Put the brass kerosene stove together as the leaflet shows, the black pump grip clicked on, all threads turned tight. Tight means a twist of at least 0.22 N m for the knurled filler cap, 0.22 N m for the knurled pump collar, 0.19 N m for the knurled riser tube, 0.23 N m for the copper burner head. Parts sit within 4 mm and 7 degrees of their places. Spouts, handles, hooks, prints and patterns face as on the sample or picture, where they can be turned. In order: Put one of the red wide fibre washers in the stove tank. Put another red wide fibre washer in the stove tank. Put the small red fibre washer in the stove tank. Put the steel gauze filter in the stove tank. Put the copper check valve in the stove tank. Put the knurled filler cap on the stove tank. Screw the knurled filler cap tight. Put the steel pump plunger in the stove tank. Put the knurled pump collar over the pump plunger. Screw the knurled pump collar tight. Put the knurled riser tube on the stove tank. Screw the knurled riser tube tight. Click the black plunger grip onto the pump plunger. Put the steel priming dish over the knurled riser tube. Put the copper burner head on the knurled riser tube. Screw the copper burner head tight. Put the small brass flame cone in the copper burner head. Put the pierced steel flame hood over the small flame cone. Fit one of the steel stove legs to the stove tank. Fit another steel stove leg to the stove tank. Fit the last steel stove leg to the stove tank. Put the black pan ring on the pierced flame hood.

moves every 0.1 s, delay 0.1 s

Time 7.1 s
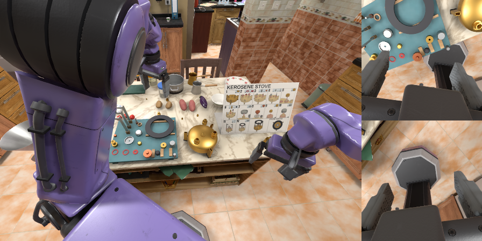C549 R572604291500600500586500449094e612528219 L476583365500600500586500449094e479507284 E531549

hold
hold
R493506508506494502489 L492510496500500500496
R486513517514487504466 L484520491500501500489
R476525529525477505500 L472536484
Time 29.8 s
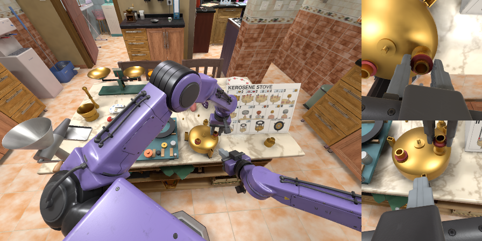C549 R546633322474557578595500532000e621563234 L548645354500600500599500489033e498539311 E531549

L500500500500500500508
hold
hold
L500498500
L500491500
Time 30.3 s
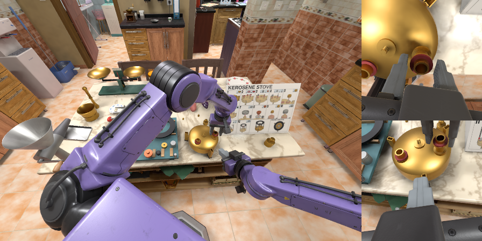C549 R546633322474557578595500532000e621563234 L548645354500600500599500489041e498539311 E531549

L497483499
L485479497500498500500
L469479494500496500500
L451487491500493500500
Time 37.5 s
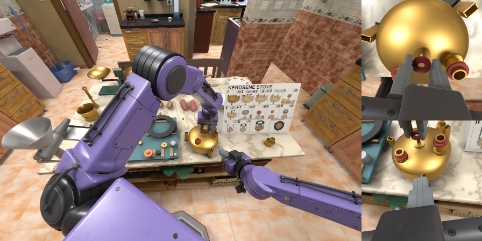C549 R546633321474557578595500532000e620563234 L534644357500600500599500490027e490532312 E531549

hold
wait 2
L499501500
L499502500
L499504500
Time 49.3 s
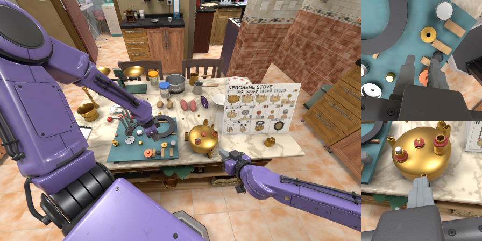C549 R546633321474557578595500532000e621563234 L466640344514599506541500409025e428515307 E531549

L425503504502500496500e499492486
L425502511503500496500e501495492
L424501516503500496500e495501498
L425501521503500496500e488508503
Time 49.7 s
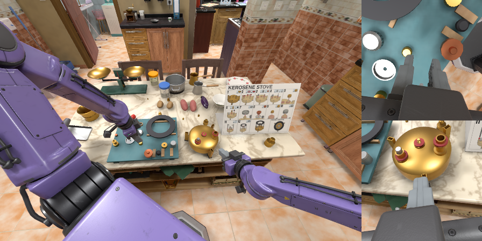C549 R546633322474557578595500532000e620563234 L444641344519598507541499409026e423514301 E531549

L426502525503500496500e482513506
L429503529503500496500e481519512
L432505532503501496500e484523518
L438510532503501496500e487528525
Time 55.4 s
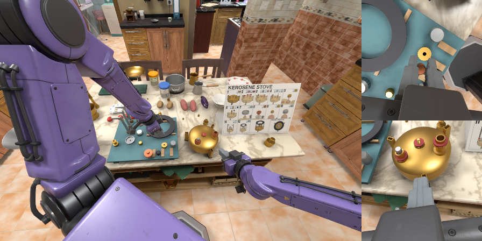C549 R546633321474557578595500532000e621563234 L479636348528595512541500409014e453509303 E531549

L580496508
L580496508
L580496508
L580496507
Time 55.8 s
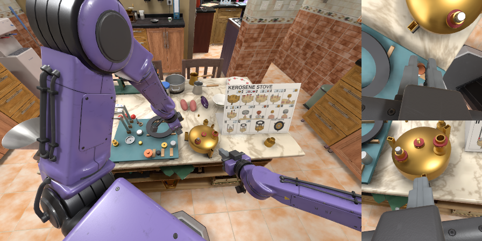C549 R546633322474557578595500532000e620563234 L502634350528595512541500409014e470511301 E531549

L580496507
L580496507e542520492
L579497508e534521498
L576499507e527522505
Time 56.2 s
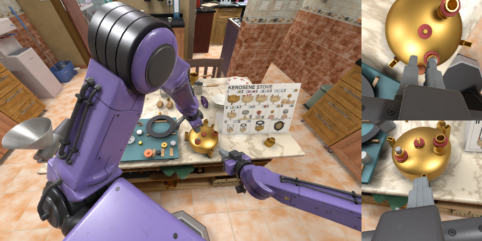C549 R546633322474557578595500532000e620563234 L525634352528595512540500409014e486516297 E531549

L569502508e523524508
L557506507e518523511
L542510505e513521513
L527510503e507515512
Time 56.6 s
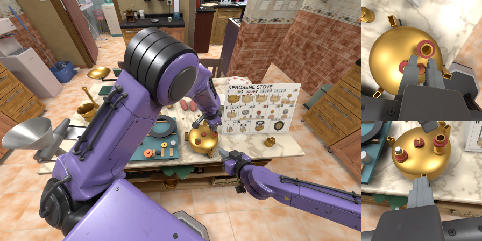C549 R546633321474557578595500532000e620563234 L545634354528595512540500409014e493523299 E531549

L514508502
hold
hold
hold
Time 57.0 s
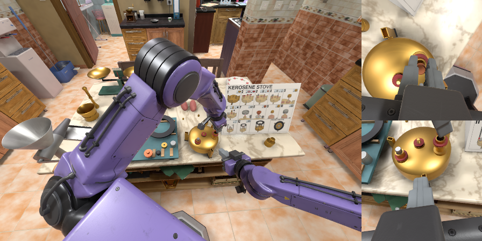C549 R546633321474557578595500532000e621563234 L550637355528595512540500409014e495527301 E531549

hold
L500501500
L500503500
L500505500e498502506
L500506500e497503508
L500506500e497503508
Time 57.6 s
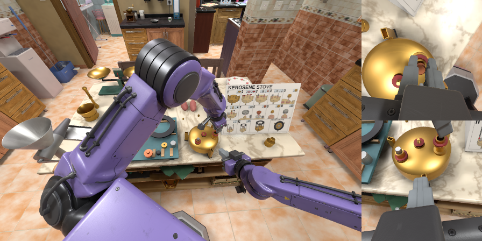C549 R546633322474557578595500532000e621563234 L550638355528595513540500409014e495527302 E531549

L500507500e498504506
L500507500
L500507500
L500506500
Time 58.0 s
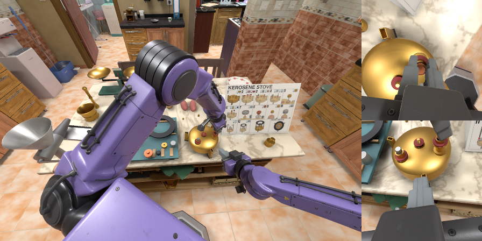C549 R546633321474557578595500532000e621563234 L550640355528595512540500409014e495528304 E531549

hold
hold
hold
hold
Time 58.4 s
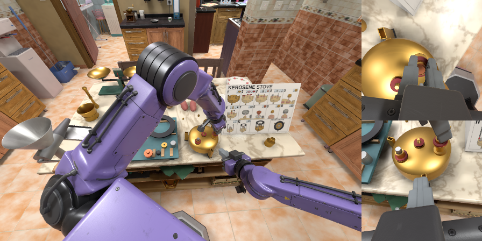C549 R546633321474557578595500532000e621563234 L550641355528595513540500409014e495529305 E531549

L500500500500500500510
L500500500500500500508
hold
hold
L499498500
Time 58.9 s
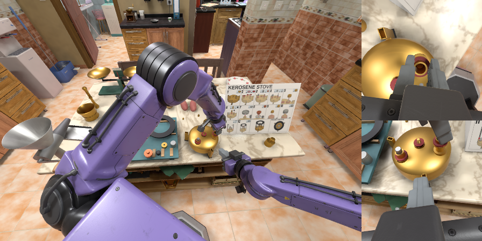C549 R546633322474557578595500532000e621563234 L550641355528595513540500409022e495529305 E531549

L499491500
L497483499500499500503
L485480497498497502500
L470482495497495504506
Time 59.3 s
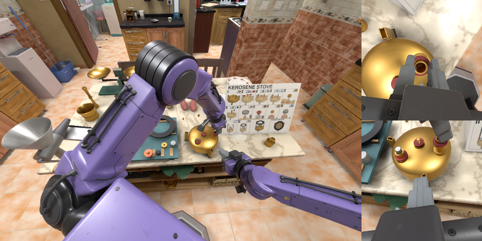C549 R546633321474557578595500532000e620563234 L550639355528595513540500409022e494528304 E531549

L453491493495492506500
L440501491494491507503
L432509490493489508500
L428514489493489509503
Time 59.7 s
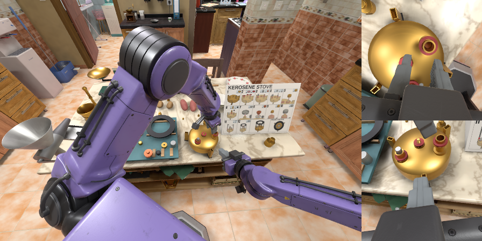C549 R546633322474557578595500532000e620563234 L539636354523597511546499411031e490522302 E531549

L426515489493488510500
L426516488493488510503
L426516488494487510500e491495503
L428517489494488510500e493498504
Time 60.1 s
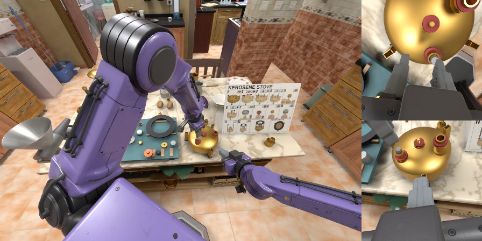C549 R546633321474557578595500532000e621563234 L518640350514599506557497418037e485519302 E531549

L434519490495489509500
L442520491496490508503
L456521493497493506500
L470519495498495505500
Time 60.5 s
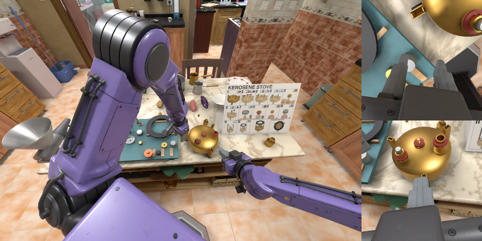C549 R546633322474557578595500532000e621563234 L498645347504600502566498425040e482519305 E531549

L484514497
hold
hold
hold
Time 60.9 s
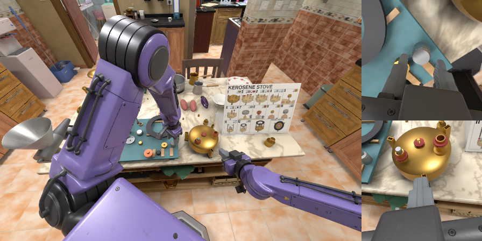C549 R546633321474557578595500532000e621563234 L490650346500600500569500428040e482521307 E531549

hold
L500507500
L500514500
L500521500
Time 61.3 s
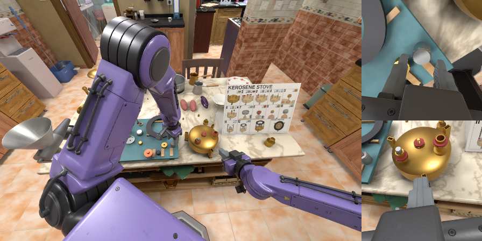C549 R546633322474557578595500532000e621563234 L490651346500600500569500428040e483521308 E531549

L500524500
L500523501
L500520500
L500514500
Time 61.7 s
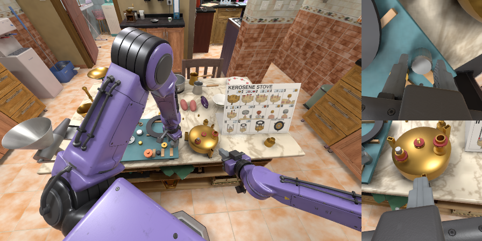C549 R546633321474557578595500532000e621563234 L490658346500600500570500428040e483526312 E531549

L500509500
hold
hold
hold
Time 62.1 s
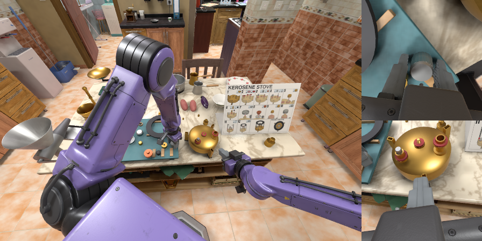C549 R546633321474557578595500532000e621563234 L490661346500600500569500428040e484528314 E531549

L500500499500500500482
hold
hold
hold
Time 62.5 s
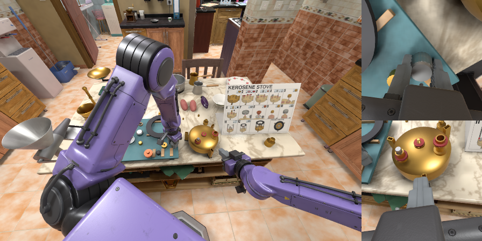C549 R546633322474557578595500532000e621563234 L490661346500600500569500428031e484528314 E531549

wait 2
R497507507 L500491500
R495515515 L501481500500499500500
R492524523 L505469501500492500500
R490529528e487526526 L511462501500483500500
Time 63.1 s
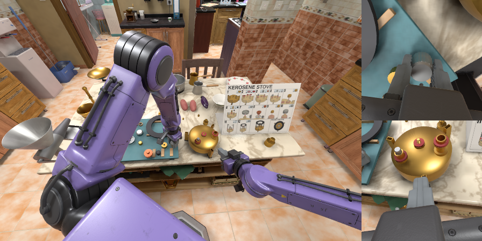C549 R545636324474557578595500532000e620564236 L490658346500600500570500428031e484527313 E531549

R490531529 L518461500500470500500e517481463
R490531527 L526464500500460500500e520486463
R493527521 L531470499500451500500e517491469
R495523514 L534475500500446499500e509493479
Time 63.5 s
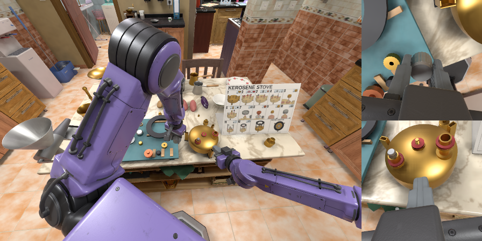C549 R543645332474557578595500532000e616572244 L495647346500600500587500452031e487521304 E531549

R497519508 L535480500500443499500e505495487
R498515504 L536484500500441499500e502497492
R499510501 L537486500500441500500e502499495
L537487499500441500500e501500497
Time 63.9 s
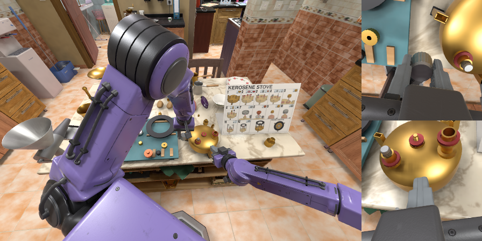C549 R542650335474557578595500532000e613577247 L506641346500600500600500507031e490519298 E531549

L536488499500441500500e501501500
L535491500500443500500e501502502
L532494500500446499500e501503505
L530497501500452499500e501505507
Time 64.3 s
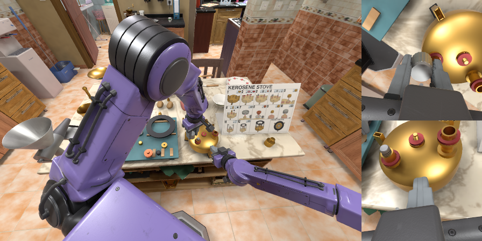C549 R542651335474557578595500532000e613578247 L517637346499600500579500562031e490519297 E531549

L523502501500462499500e501506508
L518505500500472500500e501507509
L510506500500483500500
hold
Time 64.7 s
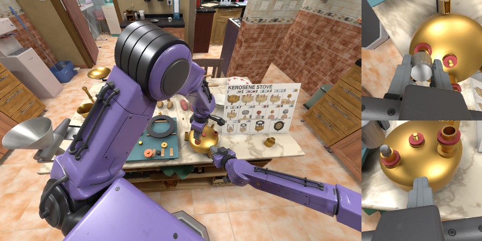C549 R542651335474557578595500532000e613578247 L523638346500600500549500587031e491521299 E531549

hold
hold
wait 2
L500502500
L500504500
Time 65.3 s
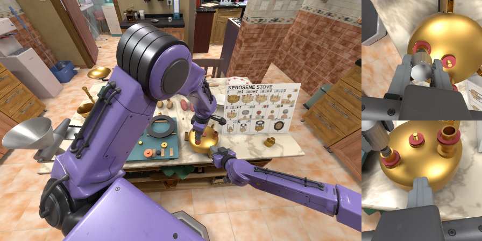C549 R542651335474557578595500532000e613578247 L524639346500600500544500590031e491522300 E531549

L500506500
L500507501
L500507501
L500507501
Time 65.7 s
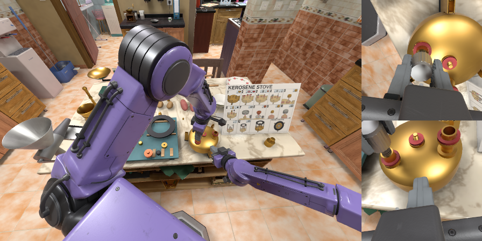C549 R542651335474557578595500532000e613578247 L524640346500600500544500590031e491522301 E531549

L500507500
L500507500
L501507500
L501507500
